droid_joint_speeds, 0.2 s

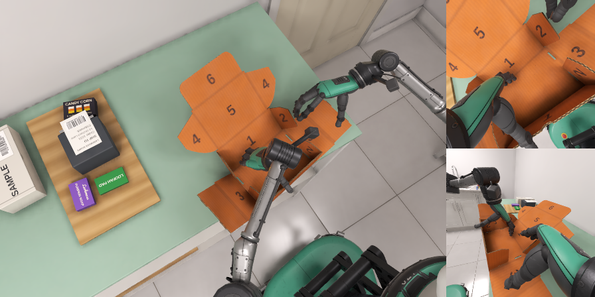R joints 56 47 -33 85 110 -75 -19, 530 -158 109, -28 54 -80, 66 71 25, 96, tips 15 -15 121, 21 105 125, 3 110 124, -13 109 120, -28 107 100. L joints 84 24 -73 90 67 -95 58, 503 29 40, -44 2 -90, -90 3 44, 96, tips 15 35 108, 22 -124 112, 4 -126 112, -13 -126 109, -29 -120 89. Torso joints 229. Base. Camera 393 317 962, 26 -24 -94, -63 -78 2

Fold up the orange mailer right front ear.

[0.03, 0.06, -0.08, -0.19, 0.14, 0.17, 0.46, 0.00, 0.000, 0.000, 0.000, 0.000, 0.000, 0.000, 0.000, 0.000, 0.000, 0.000, 0.000, 0.000, 0.000, 0.000, 0.000, 0.00, 0.00, 0.00, 0.00, 0.00, 0.00, 0.00, 0.00, 0.000, -0.005, 0.004, 0.000, 0.000, 0.000, -0.001, 0.005, 0.001, 0.000, 0.000, 0.000, 0.000, 0.000, 0.000, -0.001, 0.000, 0.000, 0.00]
